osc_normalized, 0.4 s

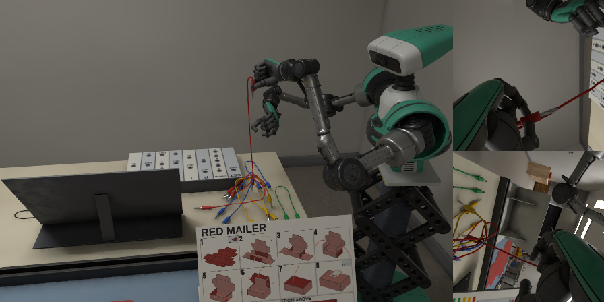R 544 31 254, 63 64 -44, -71 71 1, 18, tips 17 24 107, 17 70 108, 6 44 75, -10 40 66, -21 39 60. L 570 162 493, 90 0 -44, -1 100 -1, 2, tips 18 -34 106, 18 -56 108, 6 -45 62, -11 -43 56, -22 -42 51. Base. Camera 472 1403 924, 12 -87 -48, -99 -14 0

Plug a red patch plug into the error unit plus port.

[0.000, 0.000, 0.000, 0.000, 0.000, 0.000, 0.63, 0.000, 0.000, 0.000, 0.000, 0.000, 0.000, 0.000, 0.000, 0.000, 0.000, 0.000, 0.000, 0.000, 0.000, 0.000, 0.000, 0.000, 0.000, 0.000, 0.000, 0.000, 1.00, 0.000, 0.000, 0.000, 0.000, 0.000, 0.000, 0.000, 0.000, 0.000, 0.000, 0.000, 0.000, 0.000, 0.000, 0.000, 0.000, 0.000, 0.000]
